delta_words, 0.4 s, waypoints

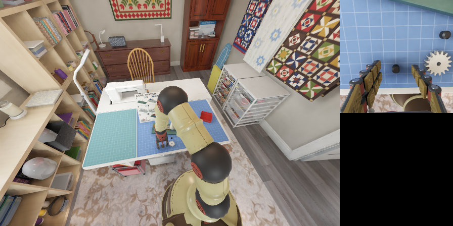R -61 955 419, 0 100 0, 98 0 21, 62. Camera 988, 0 77 64, 100 0 0

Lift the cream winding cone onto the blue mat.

R right 21 up 71 away 43 cw 25
